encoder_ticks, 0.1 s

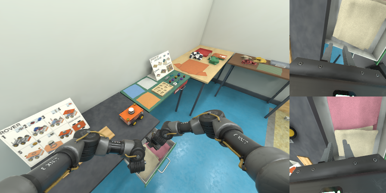R joints 60 15 -115 76 -28 -25 8, 512 -75 819, 28 25 -93, -68 -63 -37, 30. L joints 53 -2 -112 79 -69 -55 126, 402 46 819, 37 14 -92, -68 -63 -37, 30. Torso joints 937. Base. Head -5 42. Camera 134 -8 1640, 74 -6 -67, -9 -100 0
2734,2223,742,2909,1728,1764,2138,30,2650,2030,768,2946,1261,1422,3483,30,937,0,0,2048,1991,2526

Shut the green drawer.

2760,2255,751,2990,1696,1734,2167,30,2654,2022,794,3004,1137,1408,3598,30,937,0,0,2048,1991,2526
